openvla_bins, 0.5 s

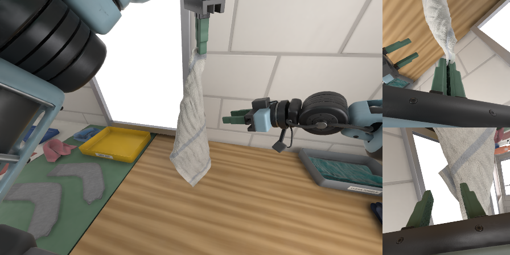R 129 -35 416, -68 -2 73, -67 41 -61, 45. L 27 -209 335, 5 65 75, -35 -70 63, 2. Base. Head 12 34. Camera 1398, 0 -83 -56

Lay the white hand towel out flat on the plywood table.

123 113 158 129 83 99 104 128 128 128 128 128 128 0 128 128 128 128 128
